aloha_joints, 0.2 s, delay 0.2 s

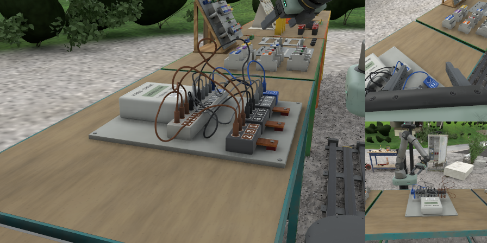R joints -74 13 -10 126 -53 76 138, 336 220 1051, 59 -59 -55, -70 -71 0, 80. Torso joints 503. Base. Camera 195 1307 1170, 34 -87 -35, -93 -36 -1
[-1.289, 0.222, -0.170, 2.192, -0.917, 1.321, 2.415, 0.73, 0.503, 0.000, 0.000, 0.000]

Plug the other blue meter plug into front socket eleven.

done
